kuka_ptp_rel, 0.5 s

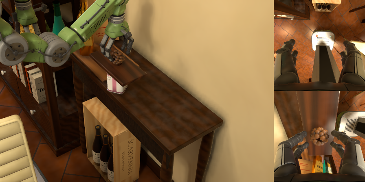R joints -6 22 28 68 107 162 -67, 578 -143 185, 0 0 -100, -100 -1 0, 65, tips 19 -41 146, 18 40 147, -18 41 147, -18 -40 147. L joints -28 -64 95 85 110 160 -133, 309 78 222, 0 0 -100, 0 -100 0, 126, tips 18 74 147, 18 -74 147, -18 -74 147, -18 74 147. Torso joints 741. Camera -120 -1194 1057, 46 60 -65, 81 -59 3

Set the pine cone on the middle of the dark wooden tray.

R: PTP_REL {A1 0.09, A2 -24.03, A3 54.06, A4 -29.76, A5 -1.26, A6 1.33, A7 -1.34}
R: GRIP(78.5)
L: PTP_REL {A1 0.00, A2 0.05, A3 0.06, A4 -0.12, A5 -0.01, A6 0.02, A7 -0.02}
